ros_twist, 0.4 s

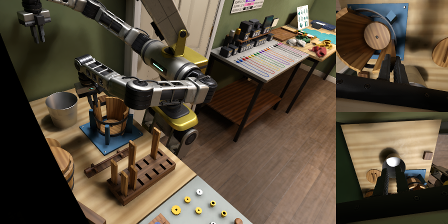R 482 -381 392, 0 0 -100, -96 -28 0, 16. L 379 -87 196, -11 1 -99, 99 -12 -11, 9. Base. Camera 706 707 864, -55 -55 -62, -78 61 14

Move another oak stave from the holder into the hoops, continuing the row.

right_twist: {linear: {x: 0.000, y: 0.000, z: 0.000}, angular: {x: 0.00, y: 0.00, z: 0.00}}
right_gripper: {position: 0.016}
left_twist: {linear: {x: -0.006, y: 0.001, z: -0.089}, angular: {x: 0.00, y: 0.00, z: 0.00}}
left_gripper: {position: 0.000}
cmd_vel: {linear: {x: 0.000, y: 0.000}, angular: {z: 0.000}}
